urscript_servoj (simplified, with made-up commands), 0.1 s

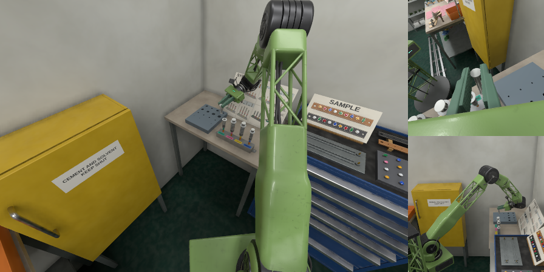R joints 11 47 94 45 94 28, 800 27 216, -43 81 -40, 87 48 3, 17. Torso joints 616. Base. Head -5 44. Camera 22 187 741, 72 -6 -69, -9 -100 0
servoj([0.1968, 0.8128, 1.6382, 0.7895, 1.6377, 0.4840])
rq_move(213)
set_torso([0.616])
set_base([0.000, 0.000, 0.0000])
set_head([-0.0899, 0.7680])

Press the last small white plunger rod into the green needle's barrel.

servoj([0.2354, 0.8281, 1.6795, 0.8219, 1.7237, 0.4591])
rq_move(255)
set_base([0.000, 0.000, 0.0003])
